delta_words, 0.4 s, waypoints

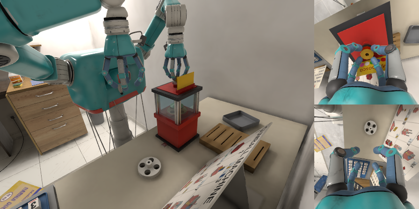R -99 122 393, -1 100 0, 12 1 -99, 46, tips 0 -30 123, 29 0 123, 0 29 123, -29 0 123. L 67 165 585, 0 100 0, 41 0 91, 32, tips 0 22 122, 22 0 123, 0 -23 122, -24 0 122. Base. Camera 484, -3 45 89, 100 7 0

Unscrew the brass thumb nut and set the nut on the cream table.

R right 0 open 1t500500501i500500501m500500501r500500501 L right 1 up 12 cw 36 open 1t500501500i502500500m500500500r500500500 B500500500
